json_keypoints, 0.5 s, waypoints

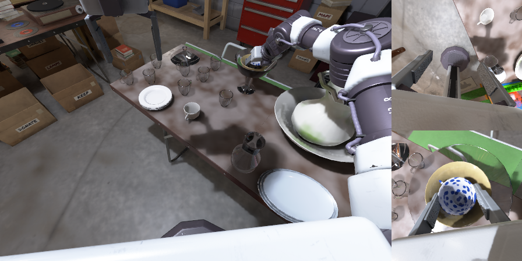R 817 -360 895, 65 -4 -76, -3 -100 3, 71. L 504 99 1136, 0 0 -100, 0 -100 0, 104. Camera 129 -8 1342, 58 -6 -81, -10 -100 0
{"right": {"points": [739.2, -355.1, 985.7, 818.5, -314.3, 893.3, 815.7, -405.6, 895.8]}, "left": {"points": [504.6, 99.2, 1255.9, 504.4, 37.4, 1135.8, 504.6, 161.4, 1136.0]}}

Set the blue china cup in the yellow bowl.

{"right": {"points": [739.2, -355.8, 983.8, 818.7, -306.7, 891.7, 815.5, -412.9, 893.6]}, "left": {"points": [505.0, 99.0, 1255.7, 504.9, 37.1, 1135.7, 505.0, 161.1, 1135.8]}}
